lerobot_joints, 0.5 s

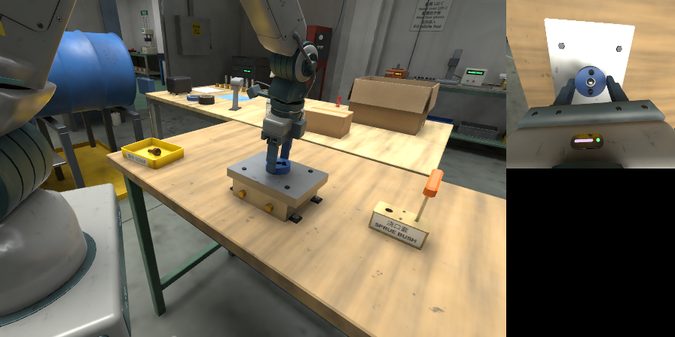R joints 17 26 28 112 -7 41 -106, 524 79 97, 4 14 -99, 87 49 10, 59. Torso joints 511. Base. Camera 215 -352 342, 43 78 -46, 88 -47 4
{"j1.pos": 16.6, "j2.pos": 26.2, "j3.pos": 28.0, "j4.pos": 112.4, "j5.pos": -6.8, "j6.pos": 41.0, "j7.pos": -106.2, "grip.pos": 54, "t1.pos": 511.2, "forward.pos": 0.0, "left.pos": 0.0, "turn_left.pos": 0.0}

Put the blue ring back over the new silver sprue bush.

{"j1.pos": 18.4, "j2.pos": 27.5, "j3.pos": 29.1, "j4.pos": 111.6, "j5.pos": -4.7, "j6.pos": 41.9, "j7.pos": -108.1, "grip.pos": 45, "t1.pos": 511.1, "forward.pos": -0.3, "left.pos": 0.0, "turn_left.pos": 0.0}
